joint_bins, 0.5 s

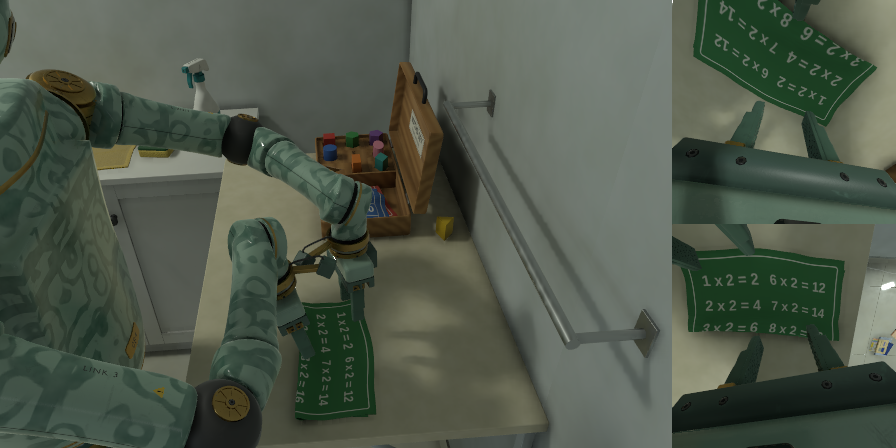R joints 67 7 -86 98 87 -116 111, 404 37 92, 24 -1 -97, 26 -96 7, 55. L joints 67 25 -73 87 100 -107 -73, 494 106 93, 2 -7 -100, -26 96 -7, 48. Torso joints 400. Base. Camera 447 -601 805, 3 80 -60, 100 -6 -4

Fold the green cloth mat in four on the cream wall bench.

124 106 129 100 118 135 167 128 133 98 124 92 129 118 81 112 128 128 128 128
